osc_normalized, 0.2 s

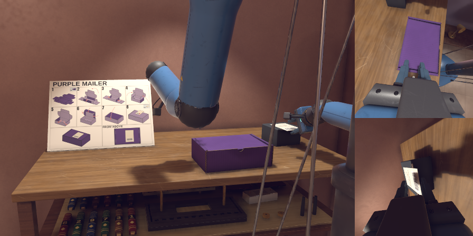R 566 -314 89, 88 -13 -46, -46 -2 -89, 37. L 505 108 146, 0 -64 -77, -100 3 -3, 28. Base. Camera -471 451 380, 94 -26 -21, -26 -96 0

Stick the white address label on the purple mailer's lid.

[-0.004, 0.004, -0.002, 0.000, 0.000, 0.000, 1.00, 0.000, 0.000, 0.000, 0.000, 0.000, 0.000, 0.41, 0.000, 0.000, 0.000]
